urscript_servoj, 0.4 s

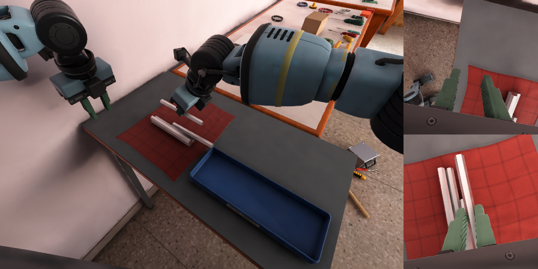R joints 126 2 -100 71 -87 54 10, 599 122 77, 24 41 -88, 87 -50 0, 13. L joints 137 54 -104 102 91 -90 -73, 532 326 110, 6 12 -99, 87 -50 -1, 31. Torso joints 341. Base. Head 8 50. Camera 212 11 442, 64 9 -77, 14 -99 0
servoj([2.2039, 0.0379, -1.7490, 1.2444, -1.5227, 0.9470, 0.1740]) # right
rq_move(225) # right
servoj([2.3904, 0.9456, -1.8111, 1.7835, 1.5931, -1.5624, -1.2732]) # left
rq_move(183) # left
set_torso([0.341])
set_base([0.000, 0.000, 0.0000])
set_head([0.1426, 0.8737])

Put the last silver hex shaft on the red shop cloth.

servoj([2.1467, 0.0208, -1.7817, 1.2565, -1.5724, 0.8943, 0.2199]) # right
rq_move(238) # right
servoj([2.3907, 0.9463, -1.8110, 1.7847, 1.5928, -1.5624, -1.2728]) # left
